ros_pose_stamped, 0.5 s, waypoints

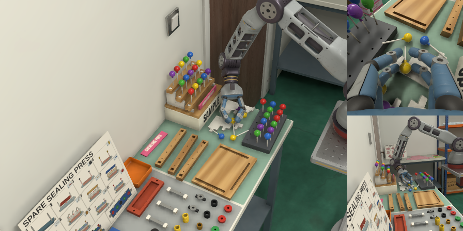R 716 83 39, -40 68 -61, 86 51 1, 10, tips 18 -11 147, 18 15 147, -18 20 147, -18 -20 147. Base. Camera 158 1352 1350, 41 -61 -68, -86 -51 -7
pose: {position: {x: 0.7158, y: 0.0826, z: 0.0386}, orientation: {x: -0.443, y: -0.782, z: -0.219, w: 0.381}}
gripper: {position: 0.0097}
thumb: {thumb_x: 0.0184, thumb_y: -0.0111, thumb_z: 0.1469}
index: {index_x: 0.0184, index_y: 0.0146, index_z: 0.1468}
middle: {middle_x: -0.0184, middle_y: 0.0197, middle_z: 0.1469}
ring: {ring_x: -0.0184, ring_y: -0.0197, ring_z: 0.1469}
base: {forward: 0.0000, left: 0.0000, turn_left: 0.000}

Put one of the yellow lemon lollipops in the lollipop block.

pose: {position: {x: 0.7158, y: 0.0827, z: 0.0385}, orientation: {x: -0.443, y: -0.782, z: -0.219, w: 0.381}}
gripper: {position: 0.0002}
thumb: {thumb_x: 0.0184, thumb_y: -0.0052, thumb_z: 0.1469}
index: {index_x: 0.0184, index_y: 0.0044, index_z: 0.1469}
middle: {middle_x: -0.0184, middle_y: 0.0186, middle_z: 0.1464}
ring: {ring_x: -0.0184, ring_y: -0.0186, ring_z: 0.1464}
